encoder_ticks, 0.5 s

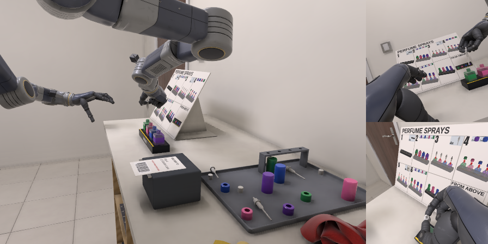R joints 38 75 -110 93 16 -40 134, 593 -48 976, 27 63 -72, 92 -39 0, 3, tips 17 33 107, 18 57 109, 6 45 63, -10 43 57, -22 42 51. L joints 16 43 25 35 65 -91 -84, 605 199 929, 16 -73 -66, -57 48 -66, 96, tips 15 12 123, 21 -106 124, 4 -106 125, -13 -107 122, -28 -104 102. Torso joints 655. Base. Camera -263 -584 1149, 89 39 -24, 41 -91 1
2478,2905,798,3106,2232,1593,3575,3,17,33,107,18,57,109,6,45,63,-10,43,57,-22,42,51,2232,2535,2334,2448,2786,1017,1090,96,15,12,123,21,-106,124,4,-106,125,-13,-107,122,-28,-104,102,655,0,0,2048

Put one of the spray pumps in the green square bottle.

2459,2881,805,3069,2215,1617,3577,0,17,34,105,19,53,106,6,45,64,-10,43,57,-22,41,51,2233,2535,2334,2447,2786,1017,1089,96,15,12,123,21,-106,124,4,-106,125,-13,-107,122,-28,-104,102,655,0,0,2048
